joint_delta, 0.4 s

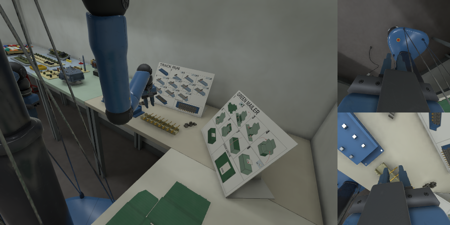R joints 6 0 111 -5 -98 -41, 473 -279 85, 21 -12 -97, 53 -82 21, 28. L joints 2 -42 143 0 -101 -2, 185 220 89, 0 0 -100, 0 -100 0, 17. Torso joints 719. Base. Camera -417 -417 547, 87 2 -49, 7 -99 9

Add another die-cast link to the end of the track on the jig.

R671544454542459696500 L499500500500500501500 B500500500
